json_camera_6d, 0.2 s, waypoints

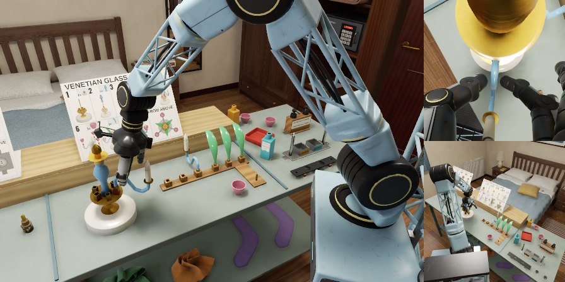R -275 108 967, -25 84 49, -1 -50 86, 19, tips 0 -23 175, 30 100 174, 0 19 178, -30 100 174. Base. Camera 1651, 1 -84 -54
{"arm": {"position": [-0.275, 0.108, 0.967], "rotation": [-0.968, -0.212, -0.137, -0.011, -0.505, 0.863], "gripper": 0.019, "thumb": [0.000, -0.023, 0.175], "index": [0.030, 0.100, 0.174], "middle": [0.000, 0.019, 0.178], "ring": [-0.030, 0.100, 0.174]}, "base": [0.000, 0.000, 0.000]}

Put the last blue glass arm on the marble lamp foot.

{"arm": {"position": [-0.275, 0.108, 0.967], "rotation": [-0.968, -0.212, -0.136, -0.011, -0.505, 0.863], "gripper": 0.028, "thumb": [0.000, -0.028, 0.175], "index": [0.030, 0.119, 0.162], "middle": [0.000, 0.024, 0.178], "ring": [-0.030, 0.119, 0.161]}, "base": [0.000, 0.000, 0.000]}
